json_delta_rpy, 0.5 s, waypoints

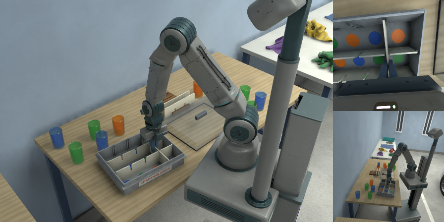R 410 34 48, 1 0 -100, -40 -92 -1, 3. Base. Camera -216 977 1076, 41 -69 -59, -86 -51 -1

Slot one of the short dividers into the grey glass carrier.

{"arm": {"position": {"x": -0.9, "y": 0.5, "z": -2.4}, "rotation": {"roll": -0.4, "pitch": 0.1, "yaw": -0.1}, "grip": 0.22}}
